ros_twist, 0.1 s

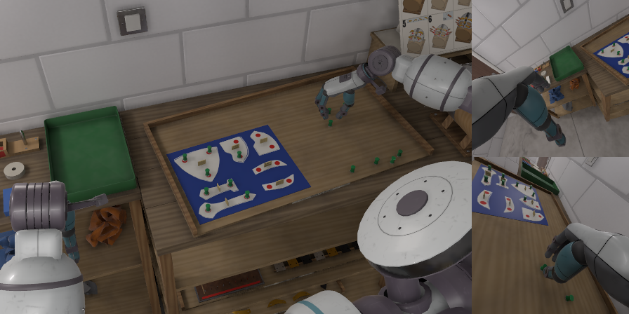R 834 -342 67, 3 2 -100, 62 78 3, 22, tips 21 37 153, 34 79 155, 9 79 154. L 561 562 310, 0 0 -100, -100 0 0, 119, tips 21 14 152, 30 -130 154, 6 -130 154. Base. Camera -179 544 1221, 61 -32 -72, -45 -89 1

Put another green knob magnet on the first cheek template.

right_twist: {linear: {x: -0.001, y: -0.004, z: -0.012}, angular: {x: 0.00, y: 0.00, z: 0.00}}
right_gripper: {position: 0.022}
right_thumb: {thumb_x: 0.000, thumb_y: 0.000, thumb_z: 0.000}
right_index: {index_x: 0.000, index_y: 0.000, index_z: 0.000}
right_middle: {middle_x: 0.000, middle_y: 0.000, middle_z: 0.000}
left_twist: {linear: {x: 0.000, y: 0.000, z: 0.000}, angular: {x: 0.00, y: 0.00, z: 0.00}}
left_gripper: {position: 0.119}
left_thumb: {thumb_x: 0.000, thumb_y: 0.000, thumb_z: 0.000}
left_index: {index_x: 0.000, index_y: 0.000, index_z: 0.000}
left_middle: {middle_x: 0.000, middle_y: 0.000, middle_z: 0.000}
cmd_vel: {linear: {x: 0.000, y: 0.000}, angular: {z: 0.00}}
